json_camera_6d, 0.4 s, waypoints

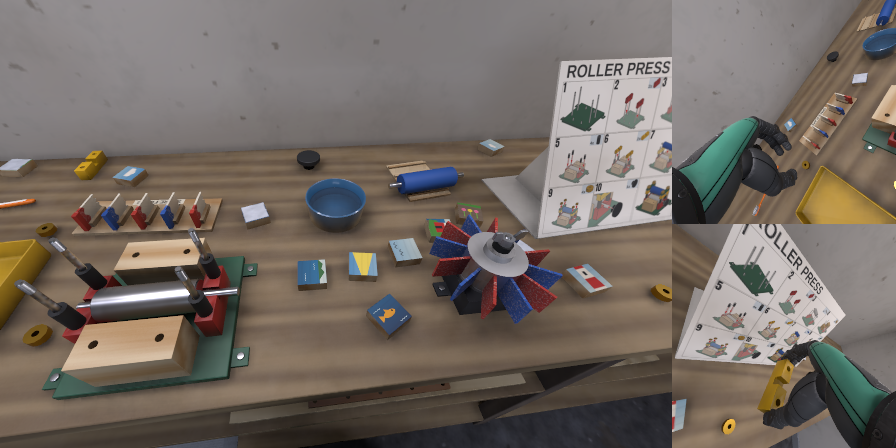R 513 -62 370, 23 74 63, 39 -66 64, 78, tips 15 1 125, 24 94 126, 6 94 125, -10 42 56, -22 42 50. L -498 -102 293, -2 71 71, -32 67 -67, 28, tips 15 -26 124, 24 -68 125, 6 -69 126, -10 -40 66, -21 -39 60. Base. Head -7 36. Camera 391, 2 -70 -71
{"right": {"position": [0.513, -0.062, 0.370], "rotation": [-0.890, -0.103, 0.444, 0.394, -0.664, 0.636], "gripper": 0.078, "thumb": [0.015, 0.001, 0.125], "index": [0.024, 0.094, 0.126], "middle": [0.006, 0.094, 0.125], "ring": [-0.010, 0.042, 0.056], "little": [-0.022, 0.042, 0.050]}, "left": {"position": [-0.498, -0.102, 0.293], "rotation": [0.949, 0.239, -0.208, -0.316, 0.668, -0.674], "gripper": 0.028, "thumb": [0.015, -0.026, 0.124], "index": [0.024, -0.068, 0.125], "middle": [0.006, -0.069, 0.126], "ring": [-0.010, -0.040, 0.066], "little": [-0.021, -0.039, 0.060]}, "base": [0.000, 0.000, 0.000], "head": [-0.121, 0.621]}

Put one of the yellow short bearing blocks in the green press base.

{"right": {"position": [0.356, -0.106, 0.324], "rotation": [-0.937, -0.014, 0.349, 0.261, -0.693, 0.672], "gripper": 0.064, "thumb": [0.016, 0.033, 0.123], "index": [0.023, 0.078, 0.126], "middle": [0.005, 0.078, 0.123], "ring": [-0.011, 0.043, 0.056], "little": [-0.022, 0.042, 0.050]}, "left": {"position": [-0.499, -0.102, 0.293], "rotation": [0.948, 0.239, -0.208, -0.316, 0.668, -0.674], "gripper": 0.029, "thumb": [0.015, -0.025, 0.124], "index": [0.024, -0.068, 0.125], "middle": [0.006, -0.069, 0.126], "ring": [-0.010, -0.040, 0.066], "little": [-0.021, -0.039, 0.060]}, "base": [0.000, 0.000, 0.000], "head": [-0.123, 0.621]}
